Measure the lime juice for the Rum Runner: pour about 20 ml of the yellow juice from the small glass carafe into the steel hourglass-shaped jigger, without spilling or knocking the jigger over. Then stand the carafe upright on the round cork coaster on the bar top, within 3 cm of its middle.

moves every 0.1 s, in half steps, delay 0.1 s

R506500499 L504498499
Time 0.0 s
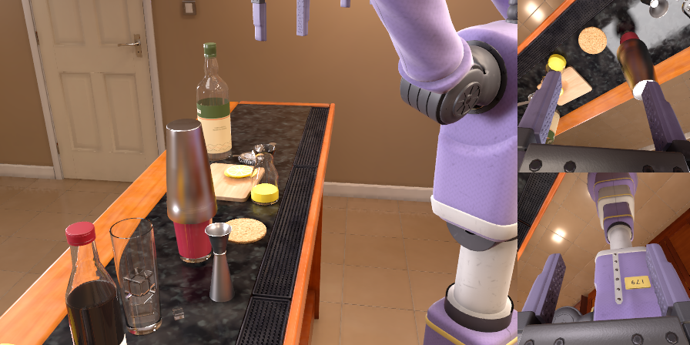C524 R547525511500600500583500556068e597500495 L505531449500600500417500444068e533501403

L495510505505510505500
L481528516515526513500
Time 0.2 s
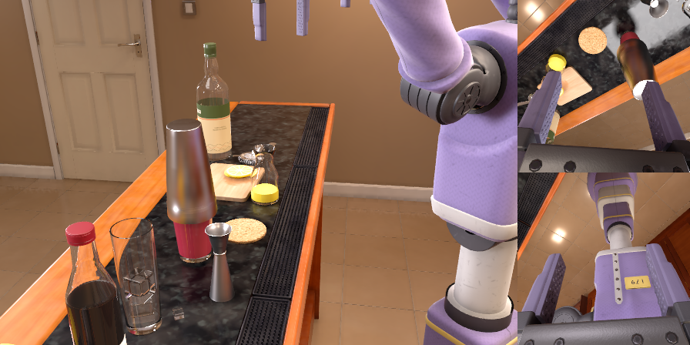C524 R547525511500600500583500556068e597500495 L505531449500600501417500445068e533501403

L471542526522542520500
L466550533524554526500
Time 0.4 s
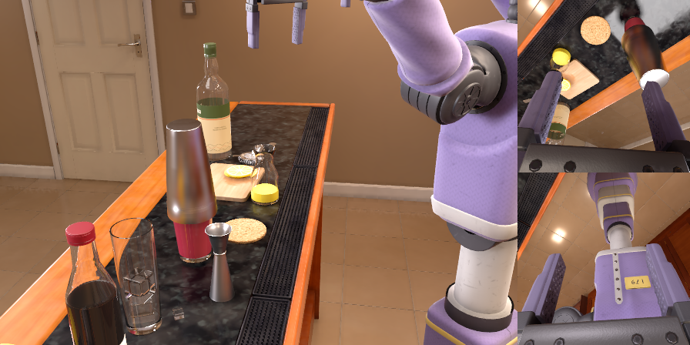C524 R547525511500600500583500556068e596500495 L502535452494600508410498456068e531504401

L467552539522562530500
L474550542521564534500
